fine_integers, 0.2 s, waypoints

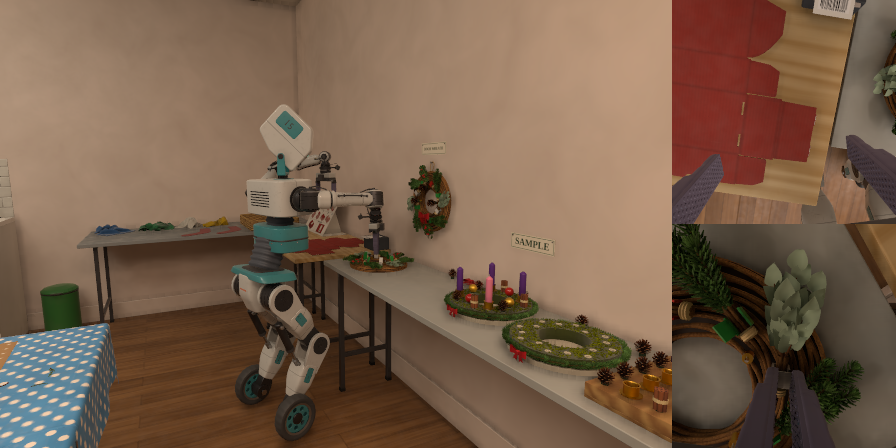R 566 -131 53, 4 1 -100, 86 50 4, 13. L 481 195 317, 0 0 -100, 0 -100 0, 128. Base. Camera -1055 -1729 535, 63 76 -14, 77 -64 -2
56625,-13118,5341,15521,26990,504,1323,48083,19450,31732,31408,8,54,12800,0,0,0

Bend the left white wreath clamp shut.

56318,-13324,3942,15615,27233,88,1371,48371,19411,31637,31412,9,-4,12800,-3,3,4
